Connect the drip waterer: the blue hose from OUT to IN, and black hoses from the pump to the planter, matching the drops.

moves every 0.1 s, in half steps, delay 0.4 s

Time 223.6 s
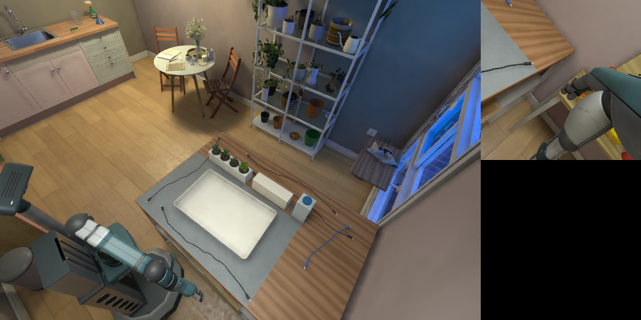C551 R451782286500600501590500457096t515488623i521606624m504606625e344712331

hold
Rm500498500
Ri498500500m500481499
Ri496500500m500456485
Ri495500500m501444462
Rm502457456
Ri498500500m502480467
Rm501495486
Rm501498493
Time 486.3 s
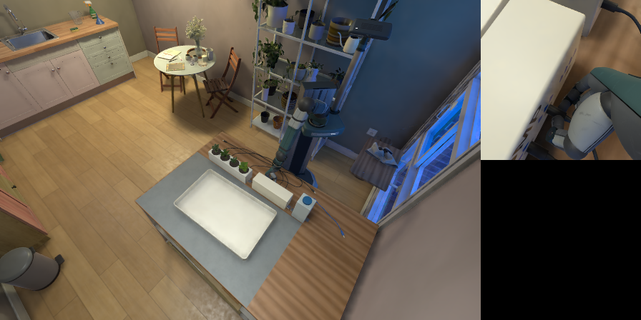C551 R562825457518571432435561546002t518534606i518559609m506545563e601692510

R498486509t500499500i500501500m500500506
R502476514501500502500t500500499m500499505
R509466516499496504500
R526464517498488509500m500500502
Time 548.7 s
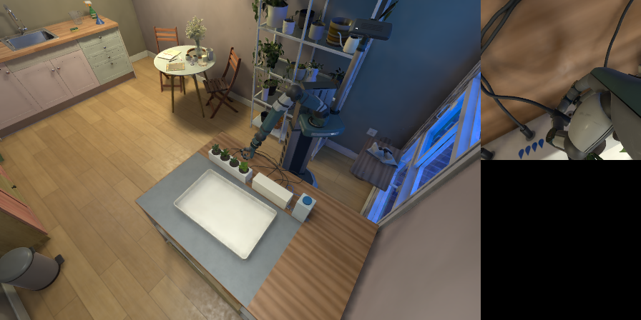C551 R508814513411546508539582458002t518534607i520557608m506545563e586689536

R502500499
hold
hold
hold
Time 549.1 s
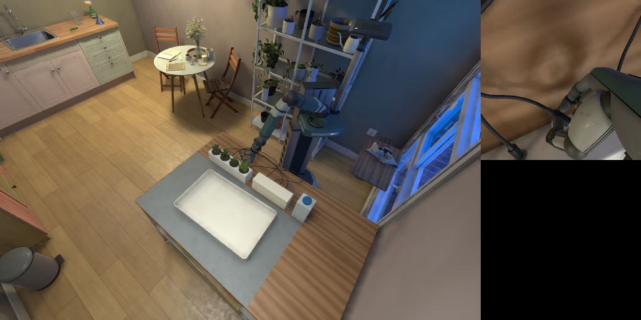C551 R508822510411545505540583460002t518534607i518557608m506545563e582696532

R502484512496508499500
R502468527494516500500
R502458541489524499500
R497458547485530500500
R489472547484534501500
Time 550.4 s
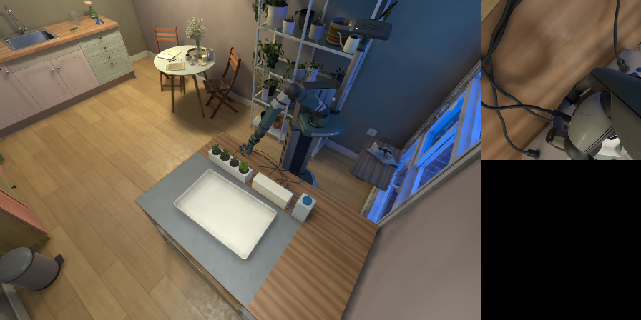C551 R505813527419550531518571432002t518533607i518557608m506545563e583689541

R479502540482532501500
R479502540482532501500
R478502538480534504500
R478504538480534504500
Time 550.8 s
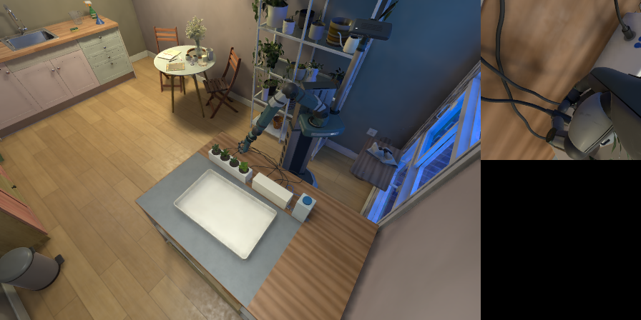C551 R500814536429555543499560420002t518534607i518557608m506545563e581691545

R478506538480532504500
R474510539480532504500
R475514541480532504500
R475516541478532504500
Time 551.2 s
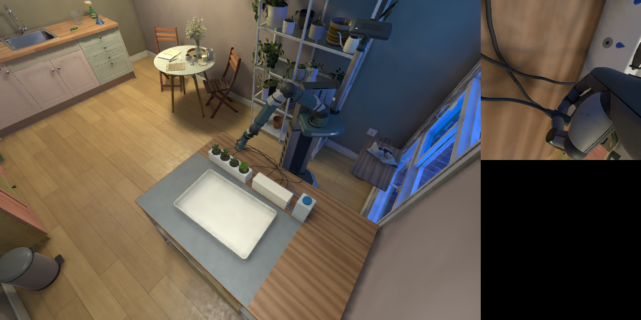C551 R496815544439561551477548415002t518534607i518557608m506545563e579693549

R474516539479532506500
R474516539479532506500
R475516541479530506500
R475518541479530506500
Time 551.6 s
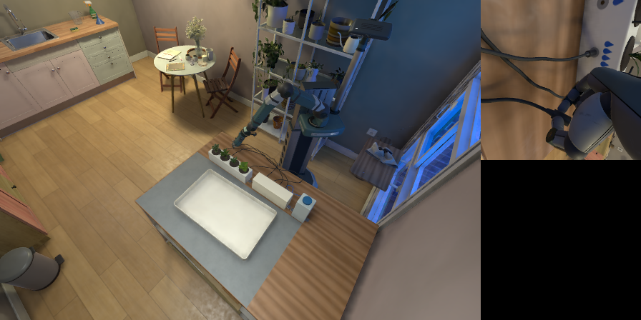C551 R491817553451568554456535417002t518534606i518557608m506545563e576696554

R475518541477530507500
R475516541477530507500
R476516539479528506500
R481512533483522505500
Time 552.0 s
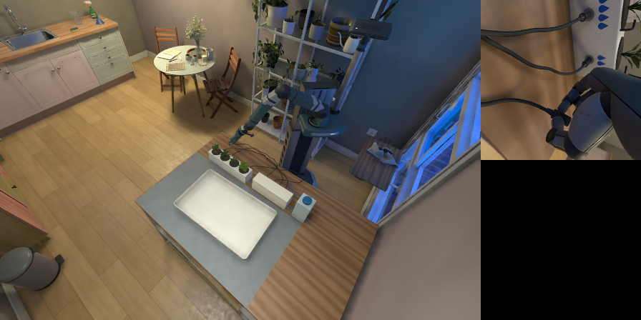C551 R486821561461575553436520425002t518534606i518557608m506545563e573701558

R486510523489516505500
R493504512493508504500
R497502505
R501500502500500500500
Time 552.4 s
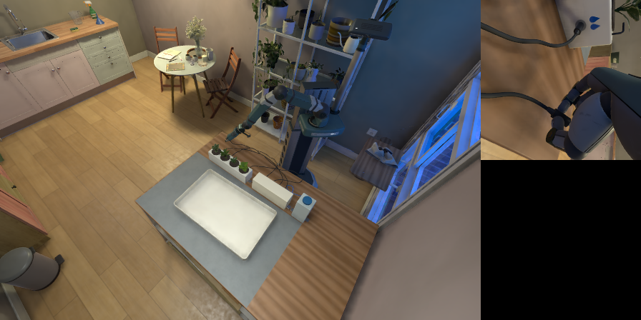C551 R481825570468582548421505439002t518534606i518557608m506545563e570707563

hold
hold
hold
hold
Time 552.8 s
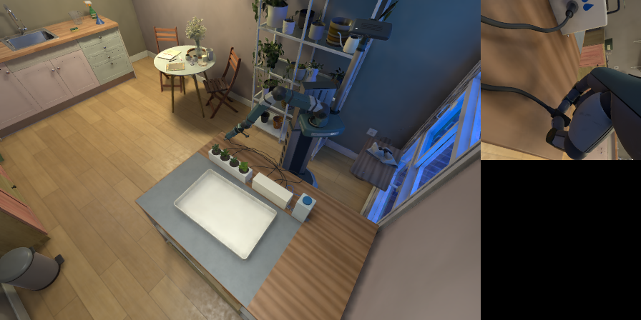C551 R479827573470584545416500445002t518534606i518557608m506545563e569710565

R500506500t500503499i501495497
R498512501t500502499i501496497
R498518501i501497498m500499501
R499520502t500501499m500499502
R501520502m500499503
R498514501i500497498m500499503
R500508500m500500503
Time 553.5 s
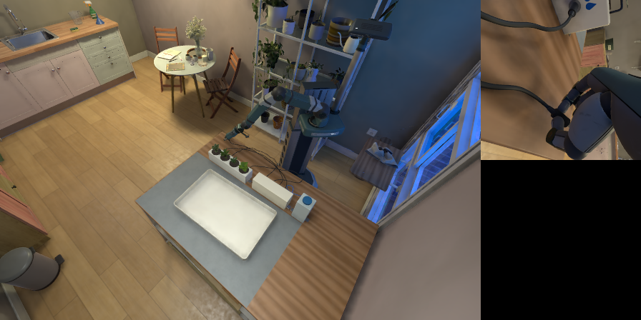C551 R479828573470584546416500445003t517533607i518557608m506545563e569711565

Rm500500502
hold
hold
Ri500498500
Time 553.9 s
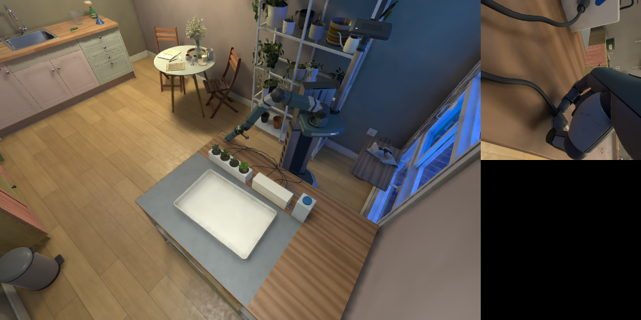C551 R478832573470584546416500445002t517533607i519558608m506544566e568714565

Rt500500501i500499500
Rt500497501i500502500
Rt500495500i499504499
Rt500492500i499510499m500500502
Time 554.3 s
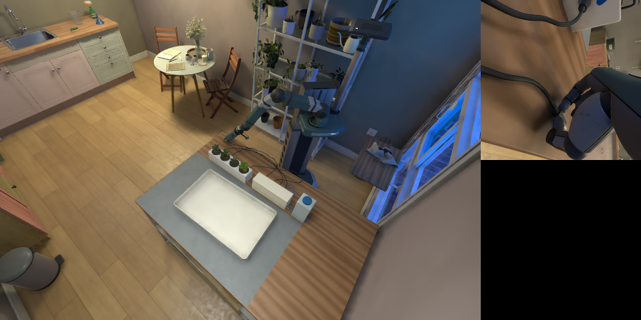C551 R479832573470584546416500445002t517533607i518558608m506544567e568714565

Rt500494500
Rt500498499i499505500m500500505
Rm500500505
hold
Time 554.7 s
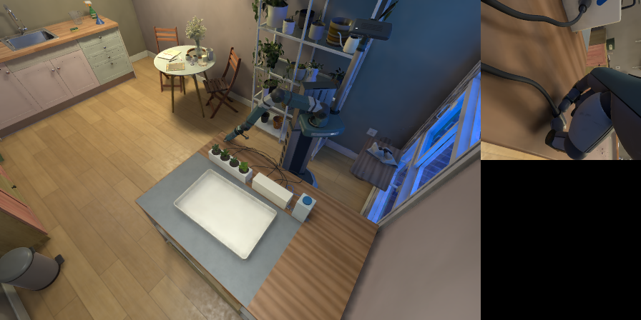C551 R479832573470584546416500445006t517531607i518560608m506544567e568714565

hold
Rm500500501
hold
hold
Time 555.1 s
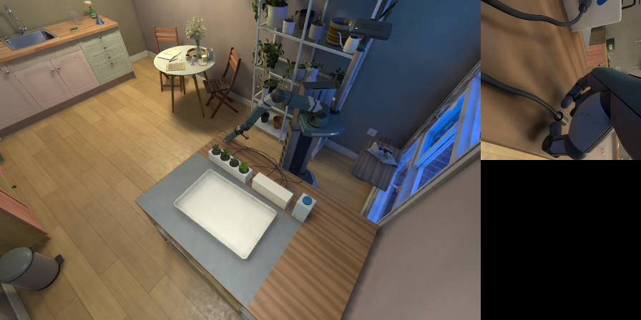C551 R479832573470584546416500445015t517526606i517567607m506544572e568714565

hold
R499502504498502499500
R498506507498504499500
R498506507498504499500
R499504502
Rt500500501i500500501
hold
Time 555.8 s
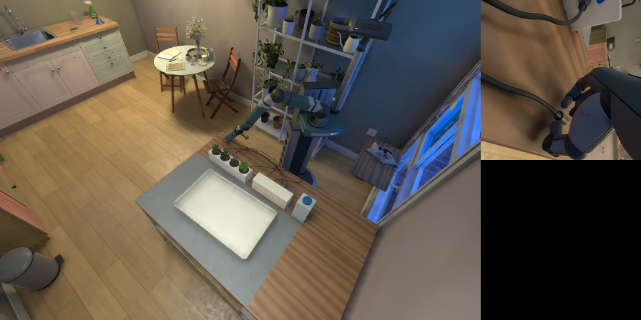C551 R479832574471584545416500446014t517526606i517567607m506544574e568714565

Ri500501501
hold
Rt500505501i500496501
Rt500505500
Ri501495500
Ri501495500
Ri501495500
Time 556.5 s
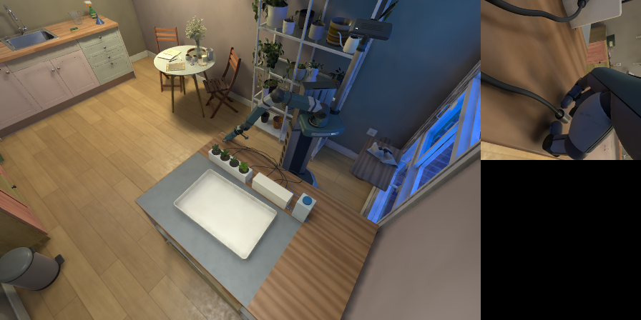C551 R478833574472585545415500447014t517527606i517567607m506544574e568715566

Rt500501500i500495500
Rt500502500i500495500
Rt501499500i500499500
Rt501501499i500499499m500500498
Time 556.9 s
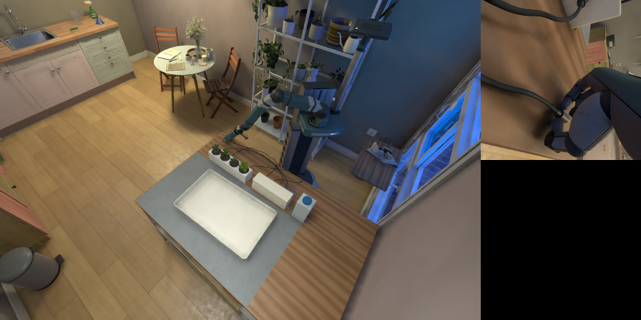C551 R478833574472585545415500447007t517531606i518563607m506544574e568715566

Rm500500497
Rt501503499i501497499m500500497
Rm500500497
Ri500497500m500500497
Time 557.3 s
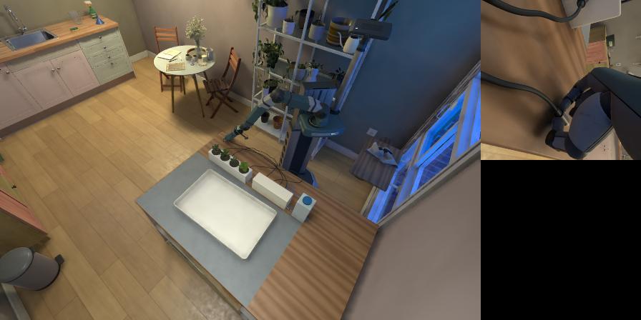C551 R478833574472585545415500447004t517532606i518560608m506544574e568715566

Rm500500497
hold
Rm500500498
Rt500503499i500497499
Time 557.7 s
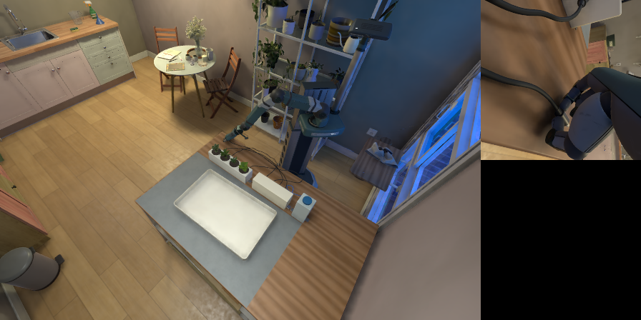C551 R478833574472585545415500447004t518533606i519560607m506544571e567715566

Rt500505498i501494498m500500498
Rt501507497i502492497m500501498
Rm500501497
Rt500507497
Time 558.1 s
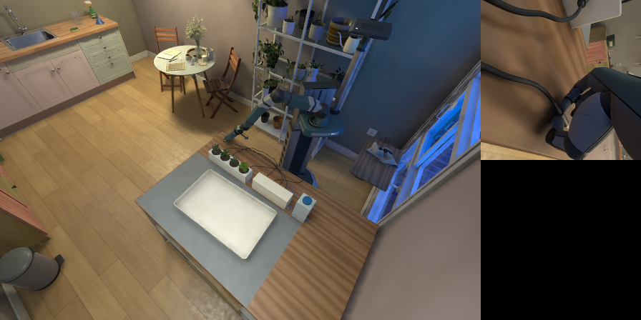C551 R478833574472585545415500447003t518533606i518559607m506544568e568715566

Ri501492496m500500498
Rt500507497
hold
hold
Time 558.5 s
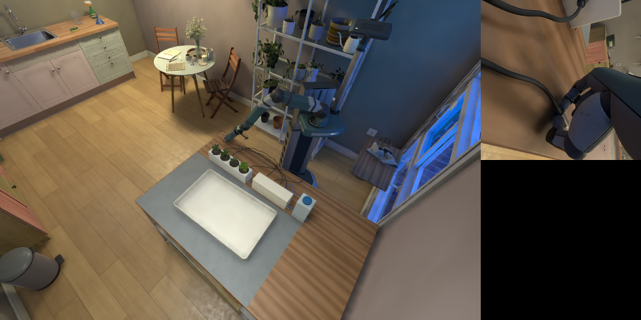C551 R478833574472585545415500447002t518534605i519559607m506545565e568715566

hold
Rt502511495i502487493
Rt502515493i503484491
hold
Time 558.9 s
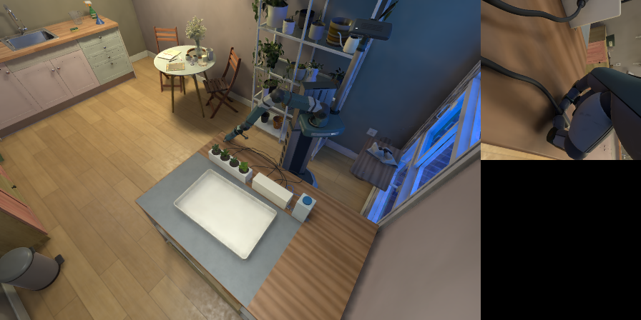C551 R478833574472585545415500447002t517535605i519559607m506545563e568715566

hold
hold
hold
R501498502
